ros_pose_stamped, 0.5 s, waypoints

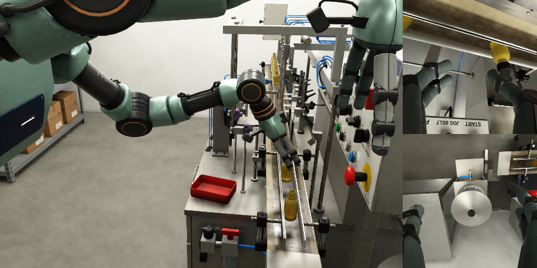R 634 12 593, 0 0 -100, 0 100 0, 126, tips 0 -75 146, 12 74 147, -12 74 147. L 594 474 298, 47 13 -87, -26 96 1, 48, tips 0 33 146, 12 -32 147, -12 -32 147. Camera 498 -450 759, -14 91 -40, 99 15 0
right_pose: {position: {x: 0.6338, y: 0.0117, z: 0.5932}, orientation: {x: 0.000, y: -1.000, z: 0.001, w: 0.001}}
right_gripper: {position: 0.1261}
right_thumb: {thumb_x: 0.0000, thumb_y: -0.0749, thumb_z: 0.1456}
right_index: {index_x: 0.0115, index_y: 0.0736, index_z: 0.1467}
right_middle: {middle_x: -0.0115, middle_y: 0.0736, middle_z: 0.1467}
left_pose: {position: {x: 0.5938, y: 0.4742, z: 0.2982}, orientation: {x: -0.128, y: 0.960, z: 0.036, w: 0.248}}
left_gripper: {position: 0.0480}
left_thumb: {thumb_x: 0.0000, thumb_y: 0.0331, thumb_z: 0.1455}
left_index: {index_x: 0.0115, index_y: -0.0324, index_z: 0.1470}
left_middle: {middle_x: -0.0115, middle_y: -0.0316, middle_z: 0.1467}

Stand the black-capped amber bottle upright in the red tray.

right_pose: {position: {x: 0.6342, y: 0.0104, z: 0.5930}, orientation: {x: 0.000, y: -1.000, z: 0.001, w: 0.002}}
left_pose: {position: {x: 0.5917, y: 0.5384, z: 0.3001}, orientation: {x: -0.198, y: 0.938, z: 0.058, w: 0.278}}
left_gripper: {position: 0.0479}
left_thumb: {thumb_x: 0.0000, thumb_y: 0.0328, thumb_z: 0.1455}
left_index: {index_x: 0.0115, index_y: -0.0319, index_z: 0.1470}
left_middle: {middle_x: -0.0115, middle_y: -0.0317, middle_z: 0.1466}
